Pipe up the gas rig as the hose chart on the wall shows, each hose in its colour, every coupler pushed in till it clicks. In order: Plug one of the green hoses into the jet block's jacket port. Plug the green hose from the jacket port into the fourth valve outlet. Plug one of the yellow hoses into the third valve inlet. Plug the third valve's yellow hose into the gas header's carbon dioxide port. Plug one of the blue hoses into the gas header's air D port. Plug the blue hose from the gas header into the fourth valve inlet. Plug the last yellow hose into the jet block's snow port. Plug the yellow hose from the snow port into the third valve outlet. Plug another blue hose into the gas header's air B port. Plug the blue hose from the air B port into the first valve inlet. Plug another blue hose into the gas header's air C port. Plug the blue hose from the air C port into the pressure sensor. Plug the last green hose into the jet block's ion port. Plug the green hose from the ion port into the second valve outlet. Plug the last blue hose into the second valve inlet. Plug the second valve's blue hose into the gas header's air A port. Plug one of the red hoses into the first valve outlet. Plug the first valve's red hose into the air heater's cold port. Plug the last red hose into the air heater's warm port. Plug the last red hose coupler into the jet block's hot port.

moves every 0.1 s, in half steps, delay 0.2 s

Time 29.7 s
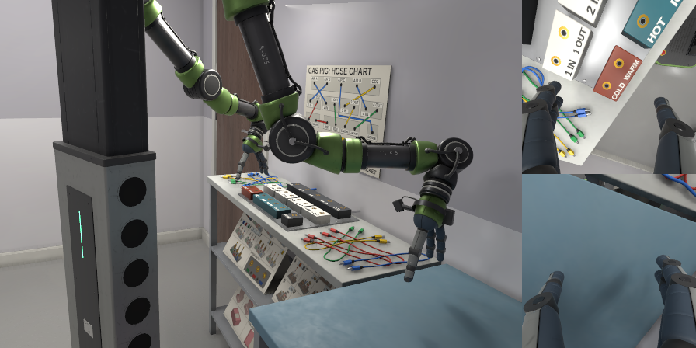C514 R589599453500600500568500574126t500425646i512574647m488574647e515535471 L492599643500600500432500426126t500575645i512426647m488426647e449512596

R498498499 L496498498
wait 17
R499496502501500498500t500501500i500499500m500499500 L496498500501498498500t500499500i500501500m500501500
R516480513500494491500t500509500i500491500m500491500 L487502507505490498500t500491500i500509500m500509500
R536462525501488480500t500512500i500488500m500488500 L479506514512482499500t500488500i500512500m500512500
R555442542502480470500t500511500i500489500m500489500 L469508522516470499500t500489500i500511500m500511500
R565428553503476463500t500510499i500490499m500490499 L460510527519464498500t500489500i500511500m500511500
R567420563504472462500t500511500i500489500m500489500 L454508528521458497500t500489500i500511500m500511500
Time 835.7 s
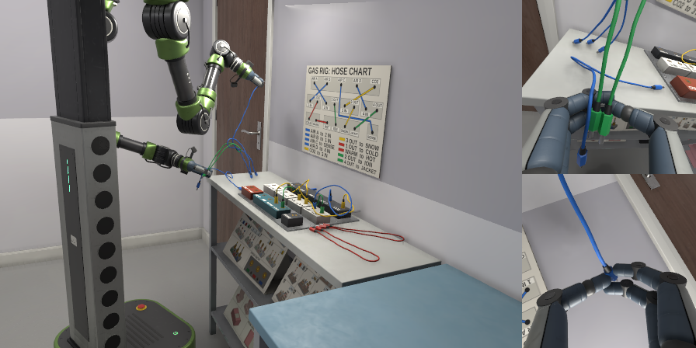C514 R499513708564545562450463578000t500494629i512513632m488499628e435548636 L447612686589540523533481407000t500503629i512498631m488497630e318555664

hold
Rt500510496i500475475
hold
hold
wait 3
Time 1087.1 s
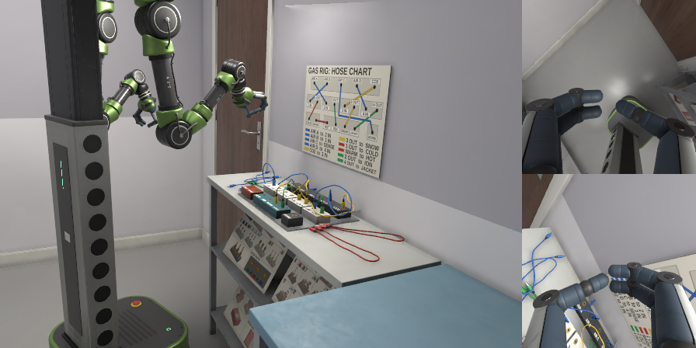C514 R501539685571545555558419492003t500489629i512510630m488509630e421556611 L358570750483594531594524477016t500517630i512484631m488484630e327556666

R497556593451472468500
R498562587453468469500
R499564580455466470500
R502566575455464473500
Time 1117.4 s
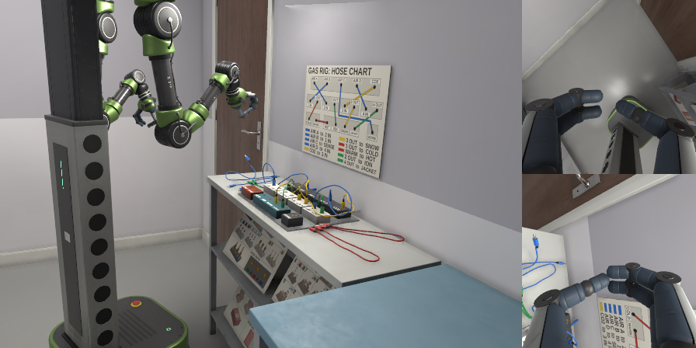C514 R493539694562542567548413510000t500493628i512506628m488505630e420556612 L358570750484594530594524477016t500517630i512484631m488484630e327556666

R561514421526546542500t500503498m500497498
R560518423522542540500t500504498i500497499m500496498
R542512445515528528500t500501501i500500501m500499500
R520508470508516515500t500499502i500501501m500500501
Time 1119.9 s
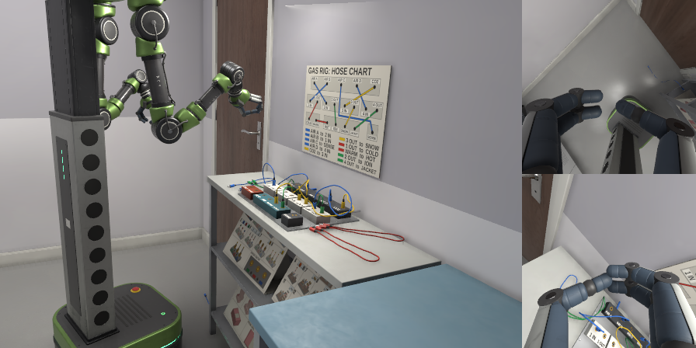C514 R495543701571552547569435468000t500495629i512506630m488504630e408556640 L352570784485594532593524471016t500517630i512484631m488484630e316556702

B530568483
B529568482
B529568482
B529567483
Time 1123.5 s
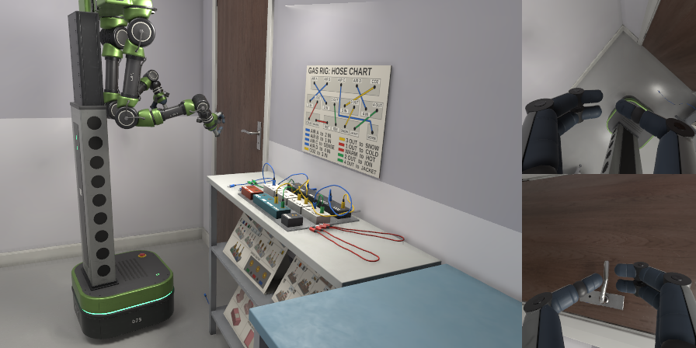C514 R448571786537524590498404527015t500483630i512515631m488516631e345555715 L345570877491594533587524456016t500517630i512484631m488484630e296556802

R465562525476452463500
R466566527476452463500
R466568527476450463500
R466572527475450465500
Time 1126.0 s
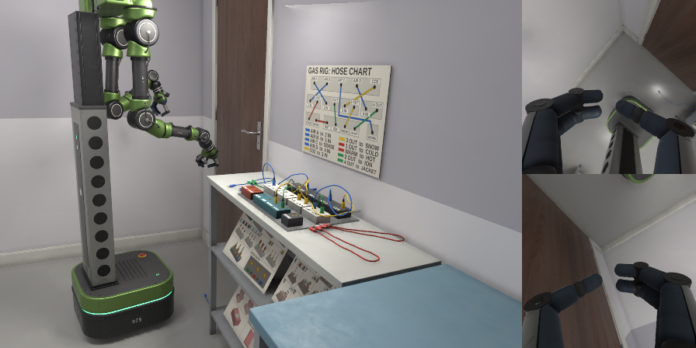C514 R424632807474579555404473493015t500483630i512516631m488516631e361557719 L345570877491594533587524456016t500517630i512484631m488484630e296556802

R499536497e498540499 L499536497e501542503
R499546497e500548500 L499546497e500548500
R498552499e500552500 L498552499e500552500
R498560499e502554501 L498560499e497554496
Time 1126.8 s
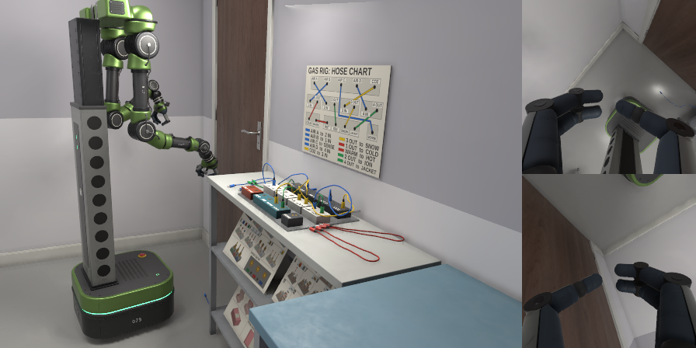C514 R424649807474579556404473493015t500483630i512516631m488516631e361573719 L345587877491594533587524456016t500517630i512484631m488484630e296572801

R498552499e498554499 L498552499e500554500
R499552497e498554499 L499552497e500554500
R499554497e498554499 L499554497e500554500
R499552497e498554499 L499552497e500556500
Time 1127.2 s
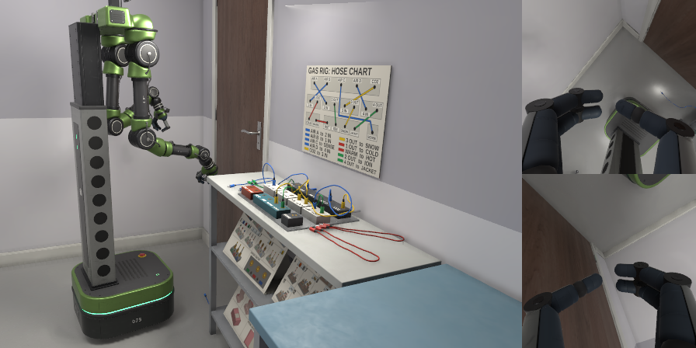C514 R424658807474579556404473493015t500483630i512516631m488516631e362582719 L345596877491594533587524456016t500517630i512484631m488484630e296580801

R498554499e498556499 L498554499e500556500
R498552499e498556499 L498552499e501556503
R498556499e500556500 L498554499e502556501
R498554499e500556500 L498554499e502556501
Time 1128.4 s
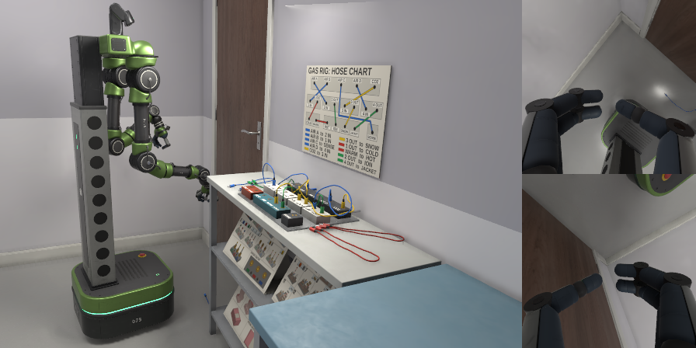C514 R424684807474579555404473493015t500483630i512516631m488516631e361607719 L345622877491594533587524456016t500517630i512484631m488484630e296606801

R501554498e500556500 L498554499e502556501
R499556497e500556500 L498556499e500556500
R498554499e498556499 L498552499e502556501
R498554499e500556500 L498554499e500556500
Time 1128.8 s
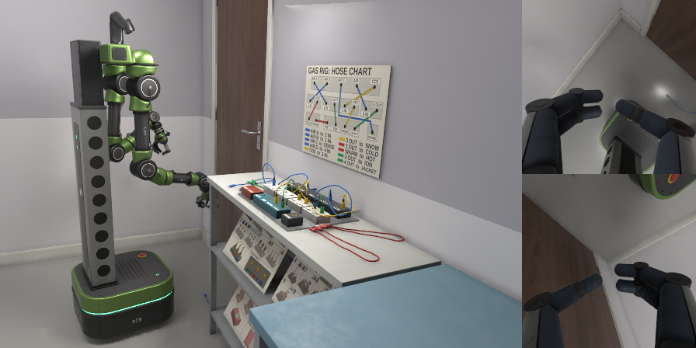C514 R424694807474579556404473493015t500483630i512516631m488516631e361618719 L345633877491594533587524456016t500517630i512484631m488484630e296617801

R498554499e500556500 L498554499e500556500
R498556499e500556500 L498556499e500556500
R500556500e500556500 L499556497e500556500
R500556500e500556500 L499556497e500556500
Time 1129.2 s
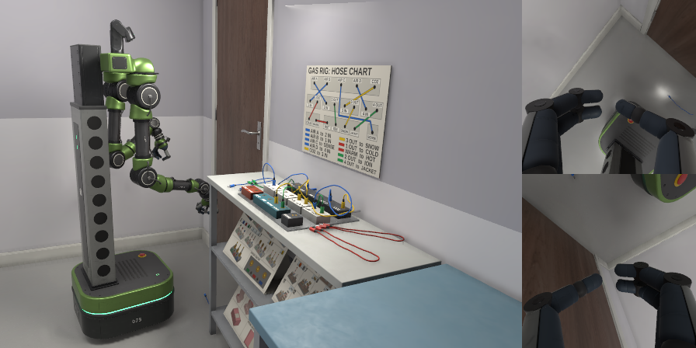C514 R424702807474579555404473493015t500483630i512516631m488516631e361625719 L345640877491594533587524456016t500517630i512484631m488484630e296624801

R500554500e500556500 L499554497e500556500
R498554499e498556499 L500554500e500556500
R498552499e498556499 L500554500e502556501
R498554499e498556499 L500554500e502556501
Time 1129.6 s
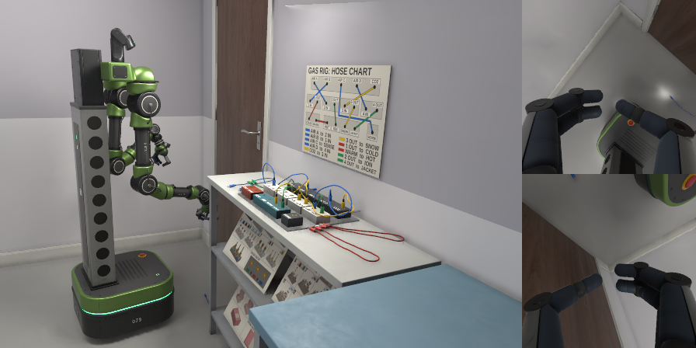C514 R424711807474579556404473493015t500483630i512516631m488516631e361634719 L345650877491594533587524456016t500517630i512484631m488484630e296633801

R500556500e500556500 L498556499e500556500
R500556500e500556500 L498554499e500556500
R500552500e500556500 L498554499e500556500
R499548497e496556498 L498548499e501556503
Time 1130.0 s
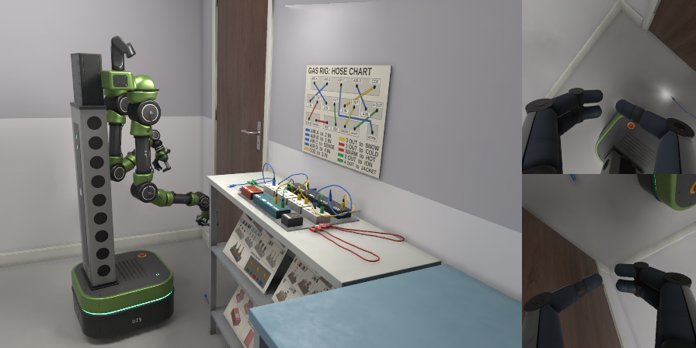C514 R424721807474579555404473493015t500483630i512516631m488516631e361643719 L345659877491594533587524456016t500517630i512484631m488484630e296642801

R499542497e496556495 L498542499e504556506
R499534497e497546496 L498534499e504548506
R500526500e498534499 L499526497e503534504
R500516500e500520500 L499518497e500520500
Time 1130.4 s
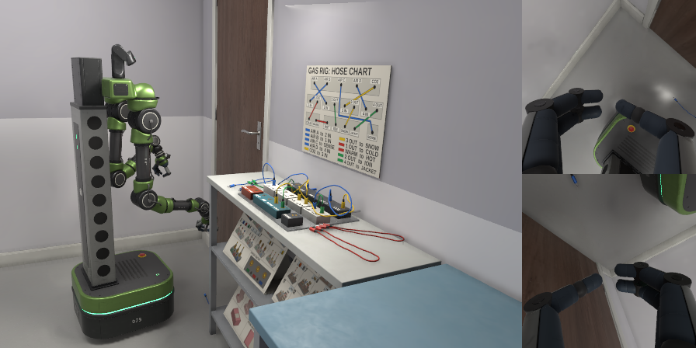C514 R424729807474579555404473493015t500483630i512516631m488516631e361653719 L345667877491594534587524456016t500517630i512484631m488484630e296652801

hold
hold
R498502499
hold
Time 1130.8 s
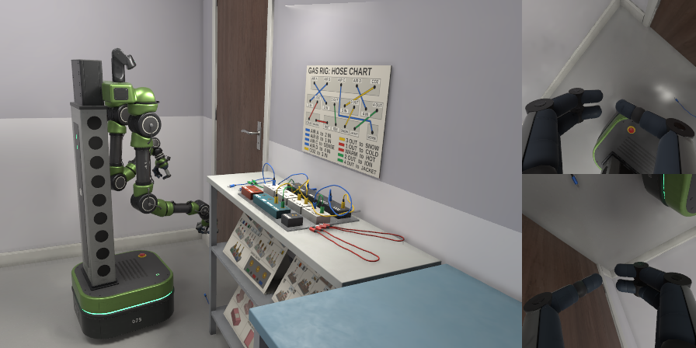C514 R424731807474579556404473493015t500483630i512516631m488516631e361657719 L345670877491594533587524456016t500517630i512484631m488484630e296656802

hold
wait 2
R500504500 L498504499
R500512500e500512500 L498512499e500512500
R500520500e500522500 L498522499e502524501
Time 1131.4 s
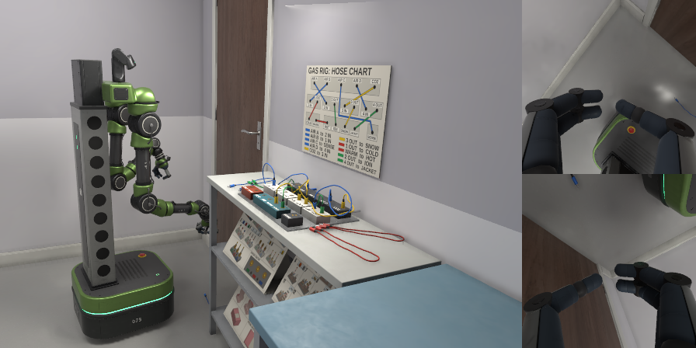C514 R424731807474579555404473493015t500483630i512516631m488516631e361657719 L345670877491594533587524456016t500517630i512484631m488484630e296656802

R500530500e498536499 L498532499e501536503
R500540500e498544499 L500540500e501544503
R498550499e500550500 L500548500e500550500
R498560499e500554500 L500558500e499552497
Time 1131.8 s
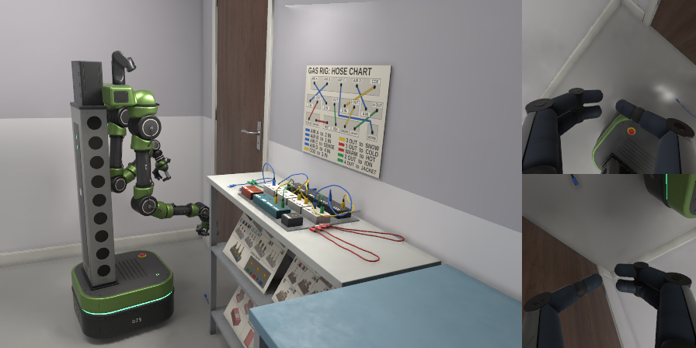C514 R424735807474579556404473493015t500483630i512516631m488516631e361660719 L345674877491594533587524456016t500517630i512484631m488484630e296659801

R498564499e502554501 L498564499e496554494
R500564500e502554501 L498564499e496554494
R500558500e502554501 L498558499e497554496
R500554500e500554500 L498554499e500554500
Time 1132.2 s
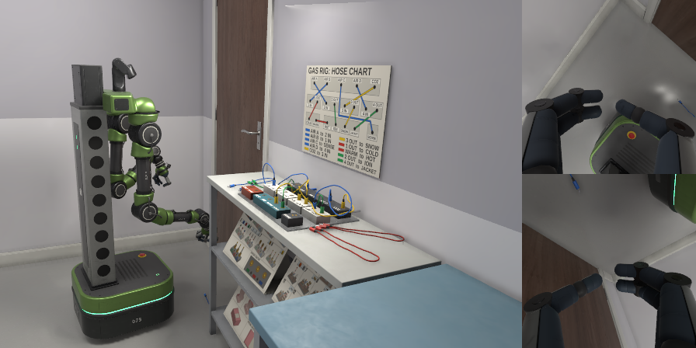C514 R424745807474579555404473493015t500483630i512516631m488516631e361668719 L345683877491594533587524456016t500517630i512484631m488484630e296667801

R501554498e498554499 L498554499e500554500
R499554497e500554500 L499554497e500554500
R498552499e498554499 L501552498e500554500
R498554499e500554500 L500554500e500554500
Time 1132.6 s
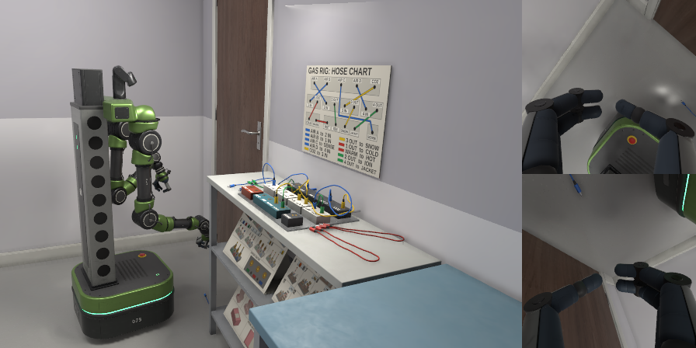C514 R424756807474579556404473493015t500483630i512516631m488516631e361680719 L345694877491594533587524456016t500517630i512484631m488484630e296678801

R500552500e500554500 L500552500e502554501
R500552500e500554500 L498552499e502554501
R500554500e500554500 L498554499e500554500
R500554500e500554500 L498554499e500554500
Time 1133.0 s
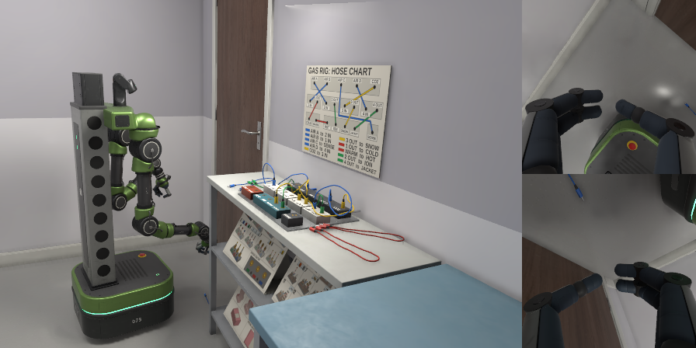C514 R424763807474579555404473493015t500483630i512516631m488516631e361686719 L345702877491594533587524456016t500517630i512484631m488484630e296685801

R500552500e500554500 L500552500e500554500
R500550500e498554499 L500550500e501554503
R500552500e498554499 L500552500e500554500
R498554499e498554499 L498554499e500554500
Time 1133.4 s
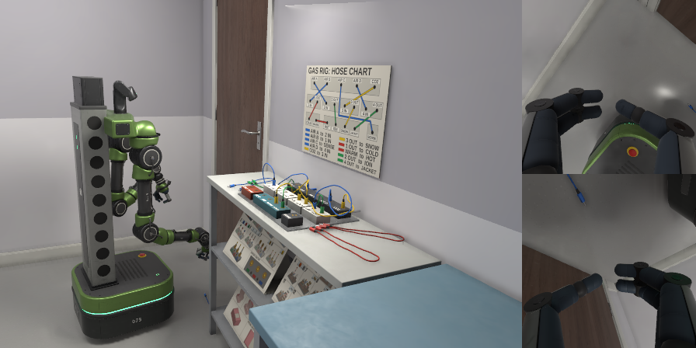C514 R424772807474579556404473493015t500483630i512516631m488516631e362695719 L345711877491594533587524456016t500517630i512484631m488484630e296694801

R498552499e498554499 L498552499e500554500
R498554499e498554499 L499554497e500554500
R500554500e500554500 L501554498e500554500
R500552500e500554500 L501552498e500554500
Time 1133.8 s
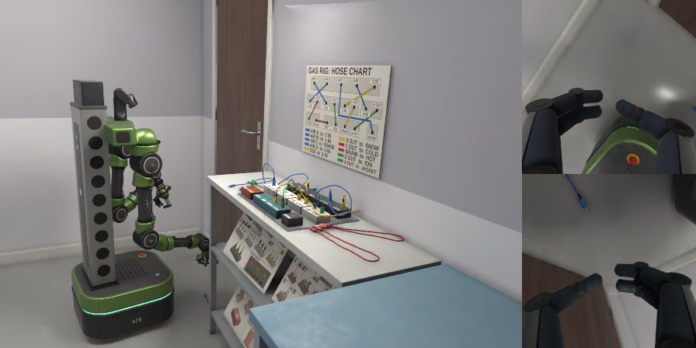C514 R424781807474579556404473493015t500483630i512516631m488516631e361704719 L345719877491594533587524456016t500517630i512484631m488484630e296703801

R500552500e500554500 L500552500e500554500
R500552500e498554499 L498552499e502554501
R500554500e500556500 L498554499e500556500
R500554500e500556500 L498554499e500556500
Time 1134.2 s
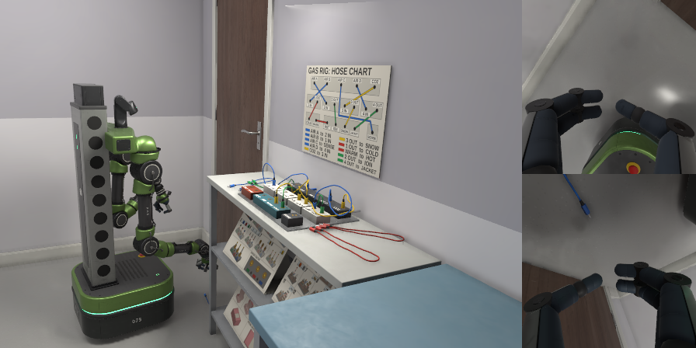C514 R424791807474579556404473493015t500483630i512516631m488516631e361715719 L345729877491594533587524456016t500517630i512484631m488484630e296714801

R500554500e498556499 L500554500e502556501
R500552500e498556499 L500554500e502556501
R500556500e500556500 L500556500e500556500
R500554500e498556499 L498554499e500556500
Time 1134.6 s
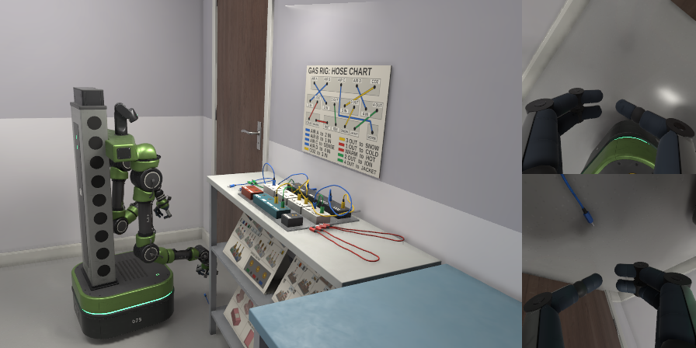C514 R424800807474579556404473493015t500483630i512516631m488516631e361724719 L345738877491594533587524456016t500517630i512484631m488484630e296723801

R500550500e498556499 L498550499e501556503
R500542500e496556495 L498542499e504558506
R501532498e497544496 L500532500e504546506
R500522500e496530498 L500522500e503530504
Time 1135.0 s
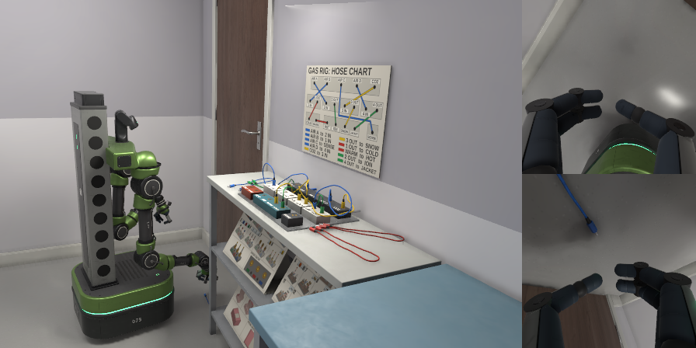C514 R424809807474579555404473493015t500483630i512516631m488516631e361733719 L345747877491594533587524456016t500517630i512484631m488484630e296732801

hold
hold
hold
hold
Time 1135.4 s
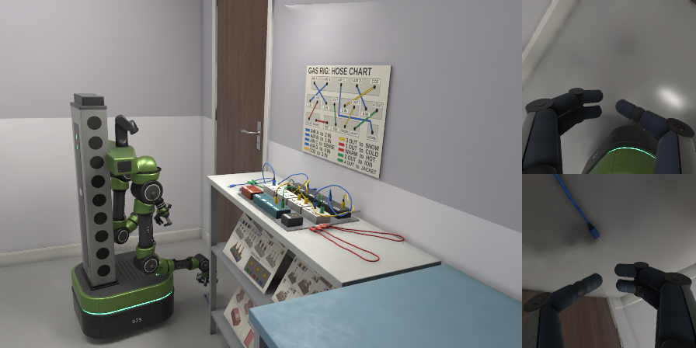C514 R424811807474579556404473493015t500483630i512516631m488516631e361737719 L345750877491594533587524456016t500517630i512484631m488484630e296736802

hold
R504500502 B498500500
R509500505 B496500500
R516498508 B492500500
R520498513 B489501500
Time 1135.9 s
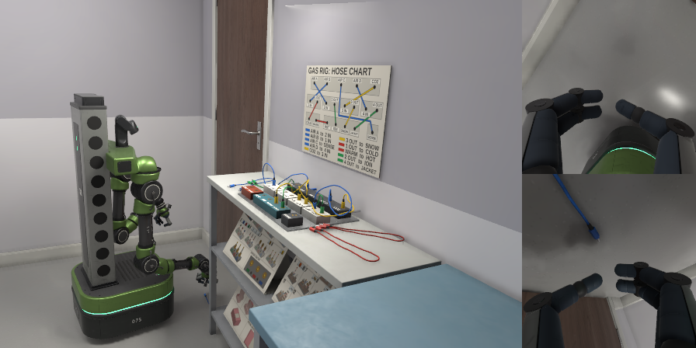C514 R424812807474579555404473493015t500483630i512516631m488516631e361737719 L344750876491594533587524456016t500517630i512484631m488484630e296736802

R526498515 B487501500
R528500519 B486500500
R530500520 B485500500
R528500519 B486500500
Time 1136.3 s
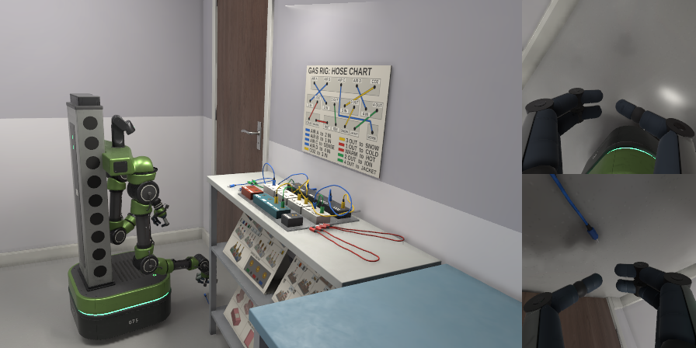C514 R423811806474579556404473493015t500483630i512516631m488516631e360737719 L340750874491594533587524456016t500517630i512484631m488484630e292736800

R527498518 B487500500
R524500515 B489500500
R519498512 B492500500
R512498506 B496500500
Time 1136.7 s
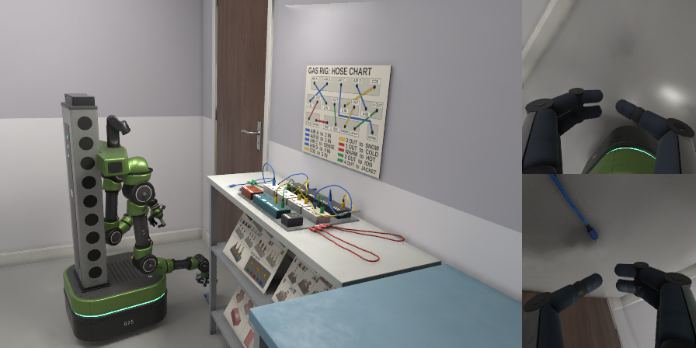C514 R423811806473579556404473493015t500483630i512516631m488516631e359737720 L335750871491594533587524456016t500517630i512484631m488484630e287736796

R507500504
hold
hold
hold
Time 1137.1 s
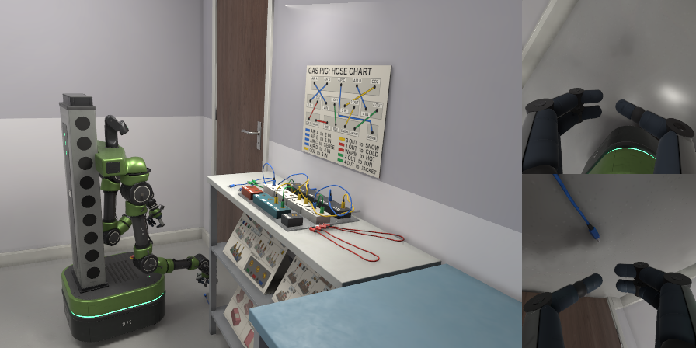C514 R424812807474579555404473493015t500483630i512516631m488516631e360737720 L334750870491594533587524456016t500517630i512484631m488484630e286736795

hold
R500494500 L500494500
R500484500e500486500 L500484500e500486500
R500478500e500478500 L500478500e500478500
R500480500e502478501 L500480500e499478497
hold
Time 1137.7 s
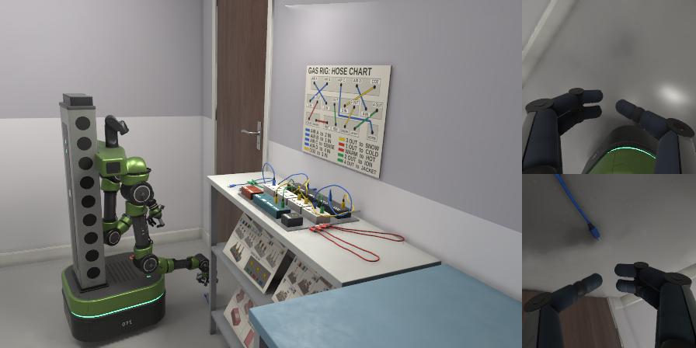C514 R424811807474579556404473493015t500483630i512516631m488516631e360737720 L334749870491594533587524456016t500517630i512484631m488484630e286736795

hold
hold
R498522499500502500500
R499544497500506500500
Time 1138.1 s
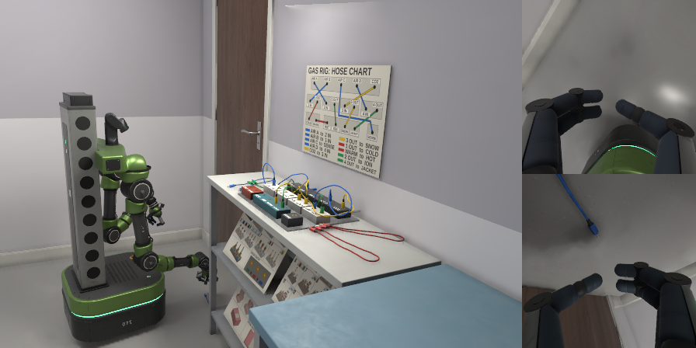C514 R424809807474579555404473493015t500483630i512516631m488516631e360734720 L334747870491594533587524456016t500517630i512484631m488484630e286733795

R497564496500508500500
R498568495501508498500
R497570496501508498500
R499566497501508498500
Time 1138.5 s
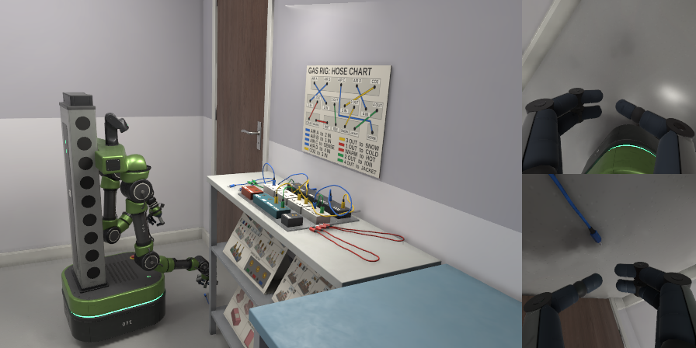C514 R424816807475579556404472496015t500483630i512516631m488516631e361734721 L334747870491594533587524456016t500517630i512484631m488484630e286733795

R499546497
R499526497
hold
hold
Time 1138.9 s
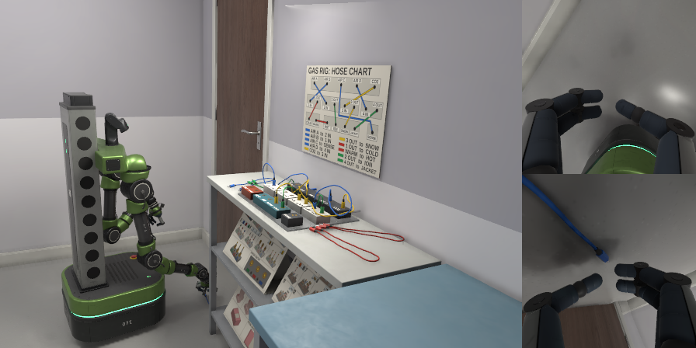C514 R424826806478579558404473499015t500483630i512516631m488516631e364733724 L334747870491594533587524456016t500517630i512484631m488484630e286733795

hold
hold
R499508502499502502500
R499518502499504502500
R498528504499506502500
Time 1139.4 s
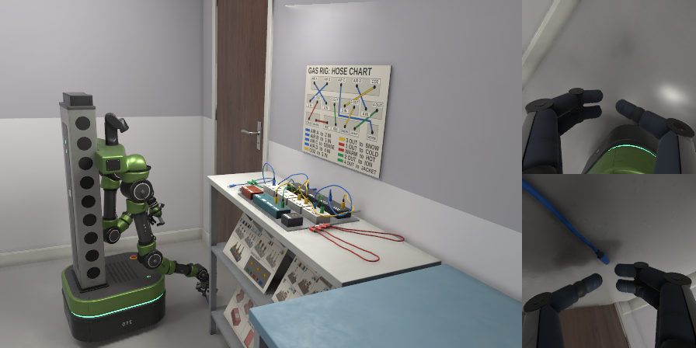C514 R424826806478579557404473500015t500483630i512516631m488516631e364733724 L334747870491594533587524456016t500517630i512484631m488484630e286733795

R499530502499508502500
R499526502
R500518500
R500512500
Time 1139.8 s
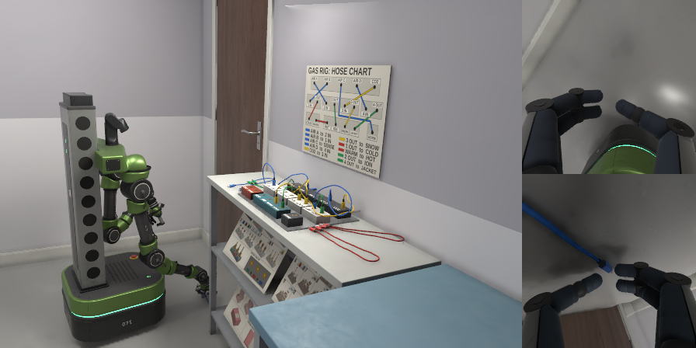C514 R423831806479579558404472503015t500483630i512516631m488516631e366733726 L334747870491594533587524456016t500517630i512484631m488484630e286733795

hold
hold
hold
hold
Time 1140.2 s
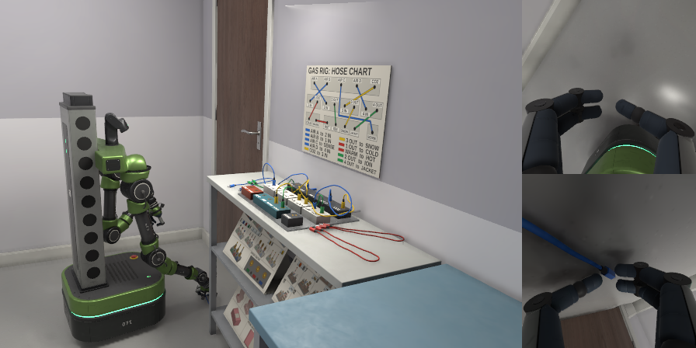C514 R423833807479579558404472504015t500483630i512516631m488516631e368732728 L334747870491594533587524456016t500517630i512484631m488484630e286733795

hold
hold
hold
R502498501
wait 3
R500500500
R500502500
hold
hold
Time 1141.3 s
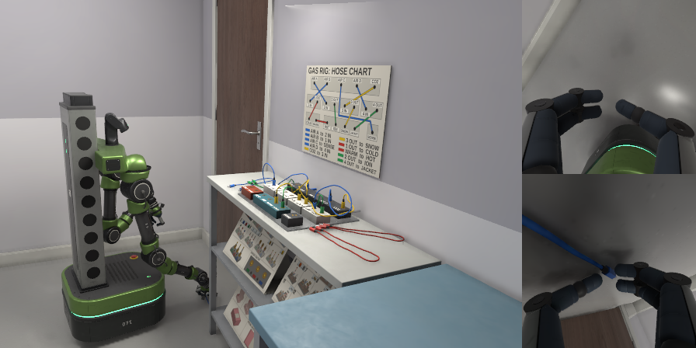C514 R424833807479579558404472504015t500483630i512516631m488516631e368732728 L334747870491594533587524456016t500517630i512484631m488484630e286733795

hold
R501500498499500502500t500505500i500495500m500495500
R501500498500500504500
Rt500505500i500495500m500495500
R502500501499500506500t500505500i500494500m500495500
R502502501t500500499i500499500m500495500
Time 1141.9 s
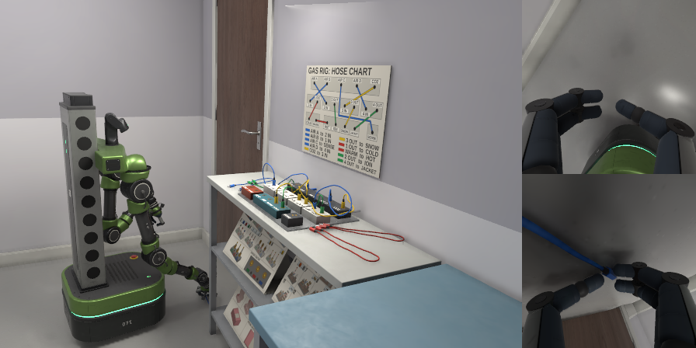C514 R424833806478579557404471504009t500486629i512513631m488513631e368732728 L334747870491594533587524456016t500517630i512484631m488484630e286733795

R502502501497500505500t500499500m500495500
Rt500501499i500497498m500500499
R500502500t500504499i500496498m500501500
hold
